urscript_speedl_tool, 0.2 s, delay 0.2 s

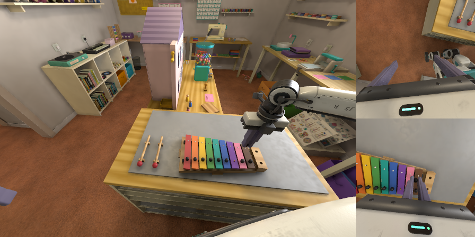R 302 441 297, 1 100 1, 99 -1 -10, 14. L -415 280 45, 0 100 0, 97 0 24, 128. Base. Head -14 44. Camera 540, 0 70 72, 100 0 0

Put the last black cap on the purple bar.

speedl(in_tool([-0.112, -0.094, 0.027, 0.00, 0.00, 0.00]), a=5) # right
rq_move(255) # right
speedl(in_tool([0.000, 0.000, 0.000, 0.00, 0.00, 0.00]), a=5) # left
rq_move(0) # left
set_base([0.000, 0.000, 0.00])
set_head([0.00, 0.00])
